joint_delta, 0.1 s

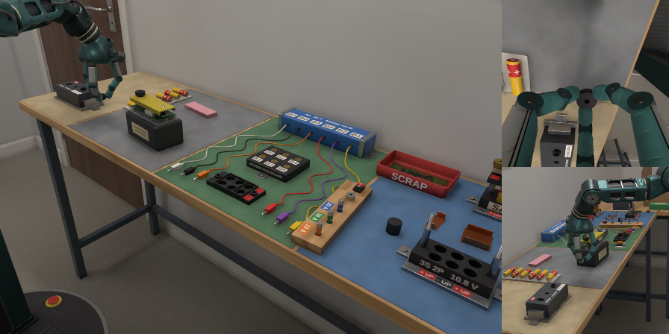R joints -106 20 71 -28 -66 -129, -8 449 888, -3 -4 -100, -49 -87 5, 19, tips 0 -17 152, 16 9 152, -16 9 152. Torso joints 825. Base. Camera 917 -247 1272, -45 74 -49, 85 53 2

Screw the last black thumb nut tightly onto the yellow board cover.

R550481612534432412486t500508497i490494495m510494495 B500500500
